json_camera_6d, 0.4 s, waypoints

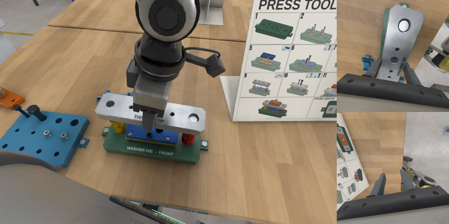R 364 70 181, 0 58 82, 8 81 -58, 41. L -35 -1 341, -17 54 82, -16 81 -57, 58. Base. Head 20 54. Camera 405, 0 -58 -81
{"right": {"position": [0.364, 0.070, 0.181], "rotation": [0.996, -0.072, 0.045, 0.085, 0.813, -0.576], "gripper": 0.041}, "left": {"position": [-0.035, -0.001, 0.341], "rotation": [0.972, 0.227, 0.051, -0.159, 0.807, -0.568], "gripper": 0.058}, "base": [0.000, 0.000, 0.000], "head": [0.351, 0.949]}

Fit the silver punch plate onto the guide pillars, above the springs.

{"right": {"position": [0.365, 0.070, 0.181], "rotation": [0.996, -0.072, 0.045, 0.085, 0.813, -0.576], "gripper": 0.041}, "left": {"position": [-0.035, 0.005, 0.348], "rotation": [0.972, 0.228, 0.051, -0.159, 0.807, -0.568], "gripper": 0.048}, "base": [0.000, 0.000, 0.000], "head": [0.351, 0.949]}
